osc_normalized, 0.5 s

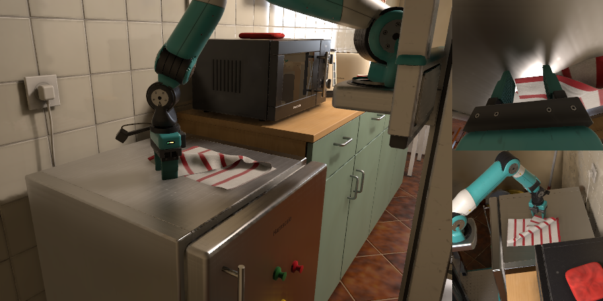R 650 145 14, 4 -2 -100, 86 -50 4, 52. Camera 41 748 339, 55 -78 -31, -82 -58 1

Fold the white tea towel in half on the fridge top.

[0.015, -0.007, 0.004, -0.008, 0.001, 0.004, 0.22]
